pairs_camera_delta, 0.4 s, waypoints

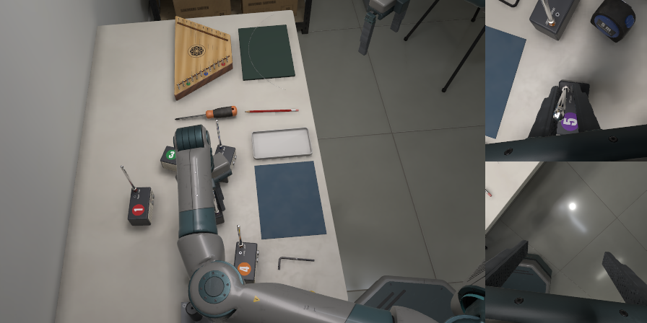R 400 -361 1253, 4 51 86, 77 -57 30, 128. L -73 127 1154, 16 66 73, -86 46 -23, 23. Camera 1126, -4 -51 -86

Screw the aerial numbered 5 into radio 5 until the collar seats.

R: position x=+0 y=+0 z=-1 | L: position x=-4 y=+6 z=-3 rotation rx=-2.6 ry=-31.8 rz=-54.1
